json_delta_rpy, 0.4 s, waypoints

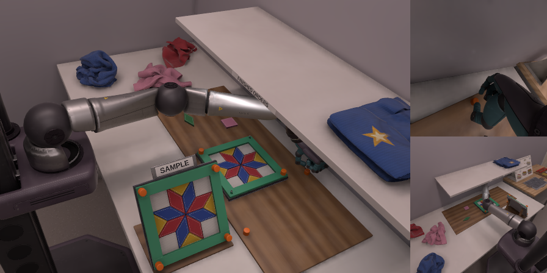R 790 -231 30, 0 0 -100, 65 -76 0, 11, tips 17 29 107, 17 66 108, 6 44 74, -10 40 66, -21 39 60. Base. Camera 52 -810 851, 39 67 -64, 89 -45 7

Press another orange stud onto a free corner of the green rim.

{"arm": {"position": {"x": -0.5, "y": -0.4, "z": -14.5}, "rotation": {"roll": 0.1, "pitch": -0.2, "yaw": 0.7}, "grip": 0.12, "thumb": {"thumb_x": 0.0, "thumb_y": -1.0, "thumb_z": 0.0}, "index": {"index_x": -0.3, "index_y": -0.2, "index_z": -0.1}, "middle": {"middle_x": 0.2, "middle_y": 0.3, "middle_z": -0.4}, "ring": {"ring_x": 0.0, "ring_y": 0.1, "ring_z": -0.9}, "little": {"little_x": 0.2, "little_y": -0.1, "little_z": 0.0}}, "base": {"forward": -0.3, "left": 0.0, "turn_left": 0.0}}
